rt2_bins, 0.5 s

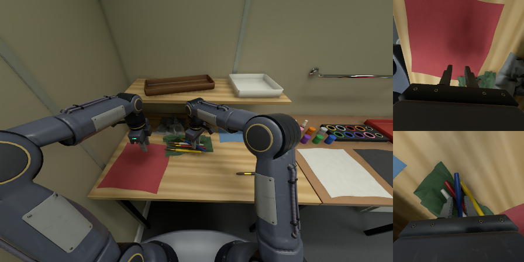R 518 3 37, 0 0 -100, -83 56 0, 28. L 459 234 91, 0 0 -100, 100 0 0, 30. Base. Head 0 42. Camera 56 1 550, 74 0 -67, 0 -100 0

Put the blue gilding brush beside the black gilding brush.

0 128 128 123 128 128 128 191 128 128 128 128 128 128 185 128 128 128 128 128
